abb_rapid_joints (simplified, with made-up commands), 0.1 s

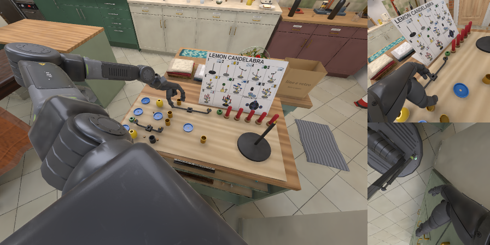R joints -32 12 0 115 0 -106 0, 38 -295 735, -86 -17 -48, 50 -10 -86, 96, tips 15 -12 123, 24 105 124, 6 106 125, -10 40 66, -21 39 60. L joints 36 93 -62 104 107 -25 3, 388 433 958, -1 -35 -94, -100 1 1, 55, tips 15 -12 124, 24 -82 125, 6 -82 125, -10 -40 66, -22 -39 60. Torso joints 381. Base. Head 44 53. Camera 42 53 1465, 43 41 -80, 69 -72 0
T_ROB_R: MoveAbsJ [-31.7,11.7,0.1,114.9,0.5,-106.3,0.2], v10, fine, tool0;
T_ROB_R: g_MoveTo 96.0;
T_ROB_R: Set_thumb [15.0,-12.3,123.0];
T_ROB_R: Set_index [23.7,105.4,124.3];
T_ROB_R: Set_middle [6.1,106.3,125.3];
T_ROB_R: Set_ring [-10.0,39.8,66.1];
T_ROB_R: Set_little [-21.1,39.2,59.9];
T_ROB_L: MoveAbsJ [35.8,93.3,-61.7,103.7,106.9,-25.3,3.1], v10, fine, tool0;
T_ROB_L: g_MoveTo 54.8;
T_ROB_L: Set_thumb [15.2,-12.1,124.0];
T_ROB_L: Set_index [23.8,-81.8,125.3];
T_ROB_L: Set_middle [5.9,-82.0,124.8];
T_ROB_L: Set_ring [-10.1,-40.4,65.8];
T_ROB_L: Set_little [-21.6,-39.2,59.8];
Set_torso [381.4];
Set_base [0.0,0.0,0.0];
Set_head [43.9,53.2];

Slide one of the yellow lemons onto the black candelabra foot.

T_ROB_R: Set_thumb [14.9,-12.0,123.1];
T_ROB_R: Set_index [23.1,105.6,124.3];
T_ROB_R: Set_middle [5.9,106.3,125.3];
T_ROB_R: Set_ring [-10.0,39.8,65.9];
T_ROB_R: Set_little [-21.6,39.3,60.5];
T_ROB_L: MoveAbsJ [36.7,93.3,-66.4,92.4,135.8,-28.3,-26.7], v500, fine, tool0;
T_ROB_L: g_MoveTo 55.4;
T_ROB_L: Set_thumb [15.4,-11.6,123.9];
T_ROB_L: Set_index [23.8,-82.1,125.2];
T_ROB_L: Set_middle [5.9,-82.1,124.8];
T_ROB_L: Set_ring [-10.2,-40.2,65.0];
T_ROB_L: Set_little [-21.2,-39.2,59.9];
